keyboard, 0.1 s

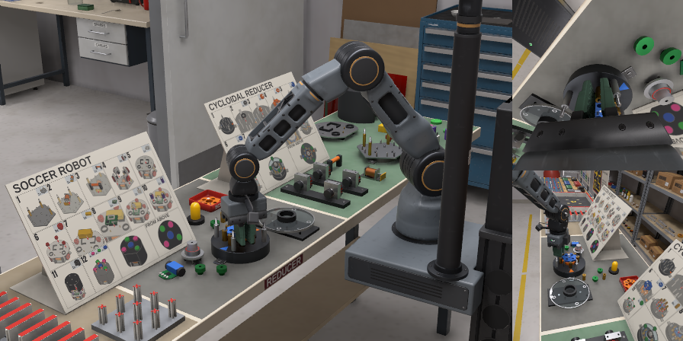R -40 836 1666, 1 100 0, -92 1 -40, 12. Base. Camera 899, -1 37 93, 100 2 0

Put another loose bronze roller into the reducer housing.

> f1 x2
